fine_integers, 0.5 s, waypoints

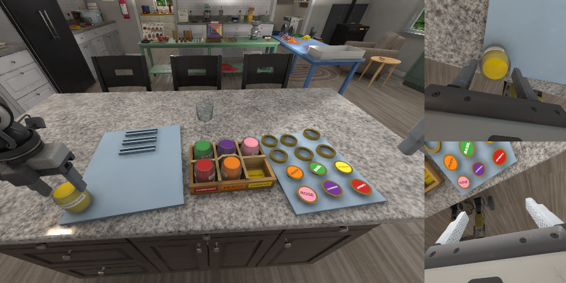R 357 -330 248, 0 0 -100, 0 -100 0, 110. L 277 393 89, 0 0 -100, 31 -95 0, 66. Base. Head 9 42. Camera 123 13 426, 74 12 -67, 16 -99 0
35721,-32951,24775,-31408,13,8,11000,27710,39312,8923,-30997,-4956,-48,6630,0,0,0,1556,7300

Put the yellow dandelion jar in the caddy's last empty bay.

35718,-32953,24774,-31408,14,10,11000,27710,39318,9720,-31001,-4952,-59,4330,-24,-1,-1,1577,7300
